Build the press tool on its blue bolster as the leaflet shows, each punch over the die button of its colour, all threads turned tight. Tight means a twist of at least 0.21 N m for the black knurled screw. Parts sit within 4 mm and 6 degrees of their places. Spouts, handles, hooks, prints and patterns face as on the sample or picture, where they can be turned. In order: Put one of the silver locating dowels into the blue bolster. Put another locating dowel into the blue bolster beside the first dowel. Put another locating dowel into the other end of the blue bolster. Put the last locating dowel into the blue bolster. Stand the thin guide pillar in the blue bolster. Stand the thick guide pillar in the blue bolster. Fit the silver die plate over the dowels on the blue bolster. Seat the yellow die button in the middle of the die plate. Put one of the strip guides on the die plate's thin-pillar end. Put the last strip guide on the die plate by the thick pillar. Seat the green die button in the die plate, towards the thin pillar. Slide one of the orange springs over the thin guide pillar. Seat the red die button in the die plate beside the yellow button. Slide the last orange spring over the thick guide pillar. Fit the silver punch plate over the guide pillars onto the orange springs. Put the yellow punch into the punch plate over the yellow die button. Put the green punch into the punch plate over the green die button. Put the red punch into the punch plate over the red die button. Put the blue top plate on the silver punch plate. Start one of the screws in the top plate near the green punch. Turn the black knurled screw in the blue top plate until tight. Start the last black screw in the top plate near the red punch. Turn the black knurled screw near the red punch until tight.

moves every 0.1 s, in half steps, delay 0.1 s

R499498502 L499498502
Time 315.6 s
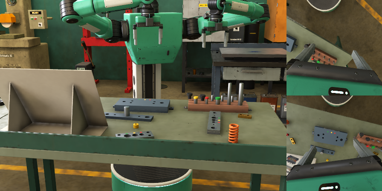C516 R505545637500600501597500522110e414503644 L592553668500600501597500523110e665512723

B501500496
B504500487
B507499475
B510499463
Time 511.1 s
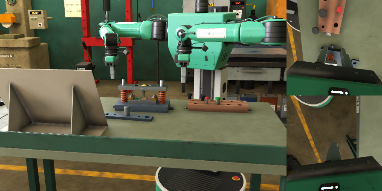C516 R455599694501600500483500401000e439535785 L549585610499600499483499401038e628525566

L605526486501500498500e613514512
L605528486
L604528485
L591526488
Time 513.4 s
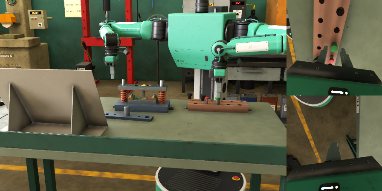C516 R455599694501600500483500401000e439535785 L585602605500600500483500401038e673535575

L502504501500500500500
hold
L502498501500500500462
hold
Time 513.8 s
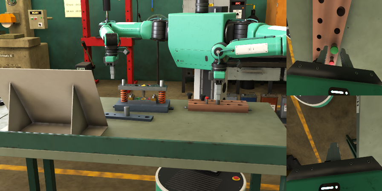C516 R455599694501600500483500401000e439535785 L585604605501600500483500401038e672536575

hold
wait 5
L503498500
hold
hold
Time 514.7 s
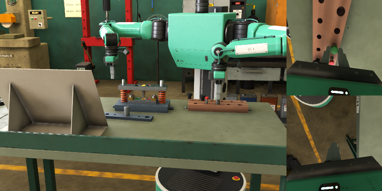C516 R455599694501600500483500401000e439535785 L585604605501600500483500401023e672536575

hold
L503484502
L502470504e501482498
L500452503e500472500
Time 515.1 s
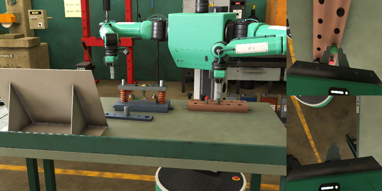C516 R455599694501600500483500401000e439535785 L585601605501600500483500401023e673536575

L495438503
L476434504
L453436509
L427446512
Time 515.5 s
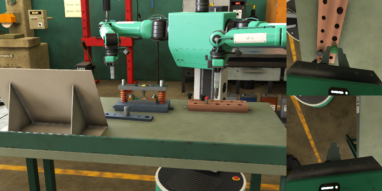C516 R456599694501600500483500401000e439534785 L582589605501600500483500401023e670529574

L409458515e395468468
L404464519e387470475
L404464519e388474484
L405462517e393478490
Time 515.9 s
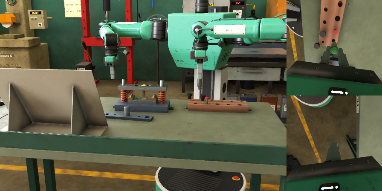C516 R455599694501600500483500401000e439535785 L561580609501600500483500401023e648523568

L406464516e397476498
L404466516e401476503
L404464516e400478511
L405466517e404480516
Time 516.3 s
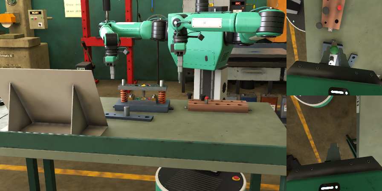C516 R455599694501600500483500401000e439535785 L539572612501600500483500401023e624517568

L404470516e406486520
L402482515e405494524
L401496516e407500528
L401510516e408506532
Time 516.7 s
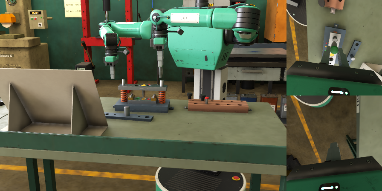C516 R455599694501600500483500401000e439535785 L517567615501600500483500401023e602513572

L405516514e414510535
L419518513e426514533
L436518511e442516528
L462520506502500501500e462514519
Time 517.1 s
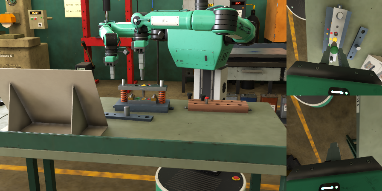C516 R455599694501600500483500401000e439535785 L497571619501600500483500401023e583515580

L486520502e485514506
L500512500
hold
hold
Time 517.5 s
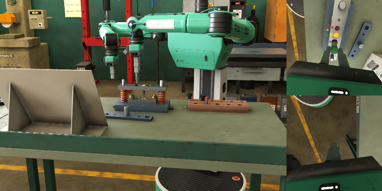C516 R455599694501600500483500401000e439535785 L493575619501600500483501401023e578517582

hold
L501508498499500502500
L500520497
L501528498499500502500
L503530500
